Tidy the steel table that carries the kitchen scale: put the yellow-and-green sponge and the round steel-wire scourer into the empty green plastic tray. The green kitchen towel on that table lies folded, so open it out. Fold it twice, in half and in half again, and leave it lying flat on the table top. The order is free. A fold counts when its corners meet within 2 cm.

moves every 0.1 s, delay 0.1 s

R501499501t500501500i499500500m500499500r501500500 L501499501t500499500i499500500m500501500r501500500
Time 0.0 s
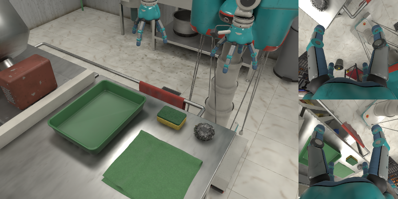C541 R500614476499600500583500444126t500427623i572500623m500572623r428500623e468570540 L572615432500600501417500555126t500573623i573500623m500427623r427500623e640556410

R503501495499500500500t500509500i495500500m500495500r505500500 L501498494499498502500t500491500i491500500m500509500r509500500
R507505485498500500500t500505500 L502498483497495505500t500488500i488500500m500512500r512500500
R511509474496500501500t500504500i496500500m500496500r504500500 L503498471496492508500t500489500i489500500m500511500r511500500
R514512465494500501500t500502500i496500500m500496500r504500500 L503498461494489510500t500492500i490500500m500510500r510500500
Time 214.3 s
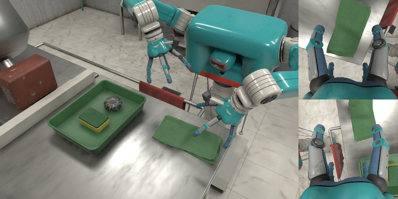C541 R517626430537588471407536491126t500427623i573500623m500573623r427500623e484593516 L550642383463590526450458576126t500573623i573500623m500427623r427500623e628614407

L521473501
L516480502
L508489501
L503495501
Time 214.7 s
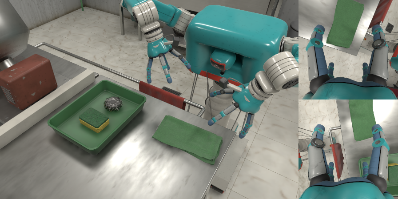C541 R517626430537588471407536491126t500427623i573500623m500573623r427500623e484593516 L559631383463589526450458576126t500573623i573500623m500427623r427500623e635609406

hold
hold
R501505491498499498500t500504500i495500500m500496500r505500500
R501512480497499497500t500505500m500495500e504510486
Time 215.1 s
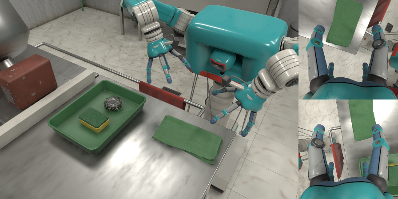C541 R517626430537588471407536491126t500427623i573500623m500573623r427500623e484593516 L559630383464590526450458576126t500573623i573500623m500427623r427500623e635609406

R501518469496498496500r505500500e507517478
R502521463494497495500t500504500i496500500m500496500r504500500e509522473
R502524461493497494500t500502500i499500500m500499500r501500500
R501523462493497494500t500506501i490500502m500490502r511500502
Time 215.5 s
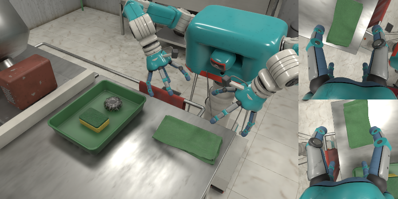C541 R517634418543584467410541486121t500433623i567500623m500567623r433500623e487600507 L559630383464590526450458576126t500573623i573500623m500427623r427500623e635609406

R501522467495498495500t500501500i499500500m500499500r501500500
R501521473496499496500t500505501i491500502m500491502r510500502
R500520479497499498500t500513501i480500501m500480501r519500501
R499519485t500498499i503500499m500503499r496500499
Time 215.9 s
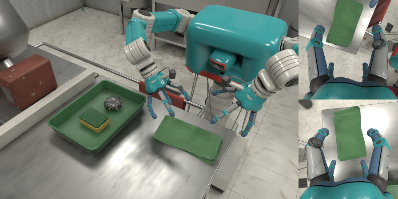C541 R518644403551578463414547480112t500437624i562500625m500562624r439500624e493612495 L559630383464590526450458576126t500573623i573500623m500427623r427500623e635609406

R499518488
R499516491
R500509495
hold
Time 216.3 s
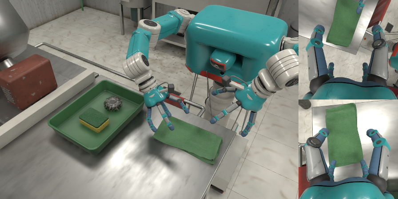C541 R517652397552577462414547479113t500436623i563500624m500562624r437500624e499619489 L559630383464590526450458576126t500573623i573500623m500427623r427500623e635609406

hold
R501499501
R500500500
R499504499
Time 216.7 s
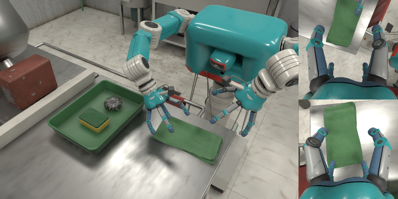C541 R517653397551577462414547479116t500435623i565500624m500565624r435500623e500619489 L559630383464590526450458576126t500573623i573500623m500427623r427500623e635609406

R499509499
R500510499
R500508500
R500505501
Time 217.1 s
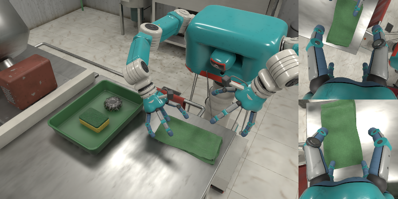C541 R516657396551577462414547479116t500435623i565500624m500565624r435500623e500622488 L559630383464590526450458576126t500573623i573500623m500427623r427500623e635609406

R500503501
hold
hold
R501503502t500507500i493500500m500496500r504500500
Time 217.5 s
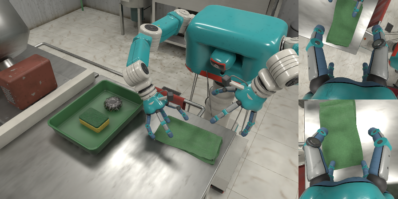C541 R516658396551577462414546479116t500435623i565500624m500564624r435500623e500622488 L559630383464590526450458576126t500573623i573500623m500427623r427500623e635609406

R501503503i491500500
R500503504i496500500m500496500r504500500
R500503504i497500500m500496500r504500500
R501503504t500501500i498500500m500496500r504500500
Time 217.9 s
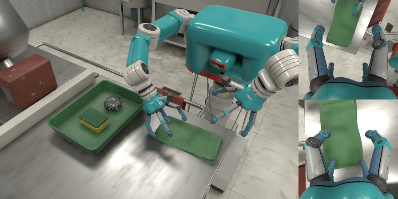C541 R516658397551577462414546479105t500441623i558500624m500559624r440500623e498622489 L559630383464590526450458576126t500573623i573500623m500427623r427500623e635609406

R500503504t500501500r504500500
Rt500501500i501500500m500501500r501500500
R501502502499500500500t500505500i491500500m500491500r509500500
Rt500502500i499500500m500501500r499500500
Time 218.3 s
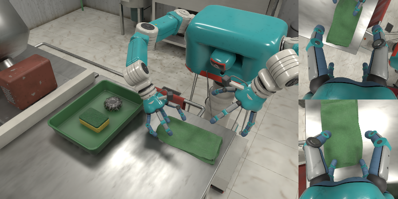C541 R516659398551577462414547479099t500443623i557500624m500555624r444500623e496622490 L559630383464590526450458576126t500573623i573500623m500427623r427500623e635609406

Rt500505500i492500500m500492500r508500500
Rt500499500i503500499m500505499r495500500
Rm500505499r494500500
Rr492500500
Rm500505500r492500500
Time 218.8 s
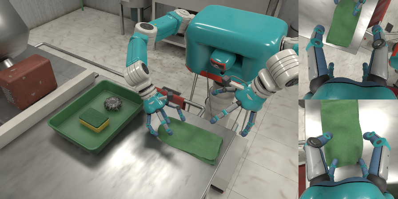C541 R517659398551577461414546478094t500445623i553500623m500553623r449500623e495622491 L559630383464590526450458576126t500573623i573500623m500427623r427500623e635609406

Ri501500500m500504500r492500499
Rm500504500r492500499
hold
Rr493500499
hold
Rt500496500i504500500m500507500r490500499
R501501502501499499500t500492500i508500500m500512499r484500498
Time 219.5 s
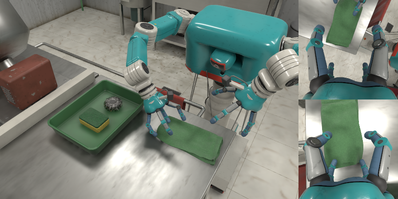C541 R517659398551577461414547478098t500444623i556500623m500556623r444500623e495622491 L559630383464590526450458576126t500573623i573500623m500427623r427500623e635609406

R503501503502499499500m500513499r483500498
R504502503m500513498r485500497
R504502504i502500500e496498503
R503503504m500510498r494500498e496497502
